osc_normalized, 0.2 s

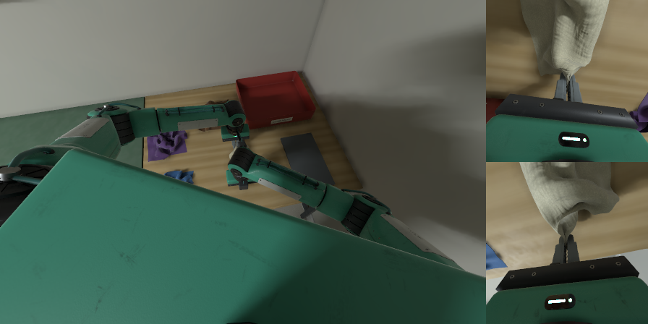R 378 109 48, 0 -1 -100, 43 -90 1, 3. L 552 197 50, 0 0 -100, -44 90 0, 4. Base. Head 18 62. Camera 117 22 780, 44 14 -88, 31 -95 0

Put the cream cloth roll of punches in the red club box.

[0.000, 0.000, 0.000, 0.000, 0.000, 0.000, 1.00, 0.000, 0.000, 0.000, 0.000, 0.000, 0.000, 0.94, 0.000, 0.000, 0.000, 0.000, 0.000]
